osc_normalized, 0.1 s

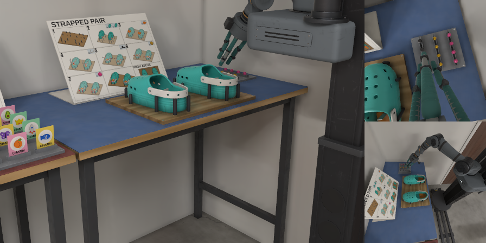R 662 -298 91, 57 1 -82, 42 -87 27, 32. Base. Camera -588 1031 449, 71 -63 -32, -66 -75 0

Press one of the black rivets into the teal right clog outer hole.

[0.004, 0.001, -0.031, 0.000, 0.000, 0.000, 0.50, 0.000, 0.000, 0.000]
